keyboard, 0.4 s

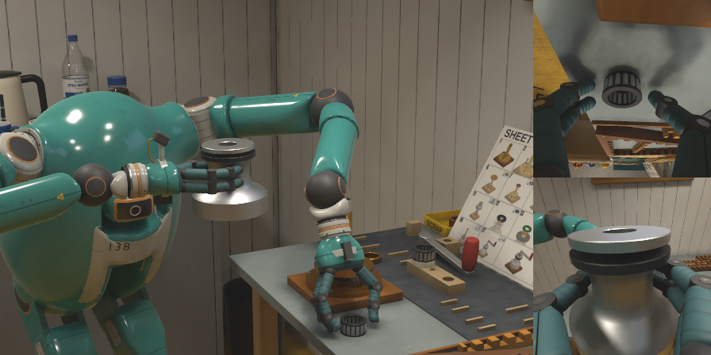R -76 376 1421, 94 1 35, 35 -1 -94, 64, tips 0 -41 145, 12 40 146, -12 40 146. L 142 634 1363, 18 89 -41, 92 -1 39, 63, tips 0 40 146, 12 -39 147, -12 -40 146. Base. Camera 659, 0 26 96, 100 2 0

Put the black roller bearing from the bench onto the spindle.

R> x14 L> d1 f1 x10 thumb 0 -5 0 index 0 5 0 middle 0 5 0
